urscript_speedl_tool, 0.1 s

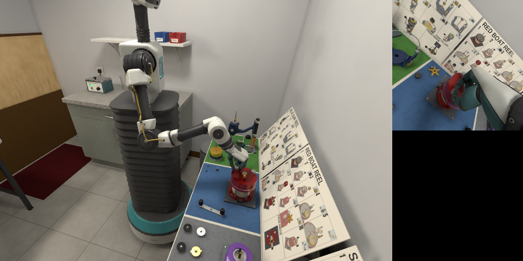R 200 575 650, 0 100 1, 99 0 -13, 6, tips 14 32 124, 16 62 125, 6 44 68, -10 40 60, -21 39 54. Base. Camera 712, 1 51 86, 100 -2 0

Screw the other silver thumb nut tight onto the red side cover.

speedl(in_tool([0.001, 0.000, 0.005, -0.01, 0.01, 1.95]), a=5)
rq_move(255)
set_thumb([0.000, 0.000, 0.000])
set_index([0.000, 0.000, 0.000])
set_middle([0.000, 0.001, -0.014])
set_ring([0.000, 0.000, 0.000])
set_little([0.000, 0.000, 0.000])
set_base([0.000, 0.000, 0.00])
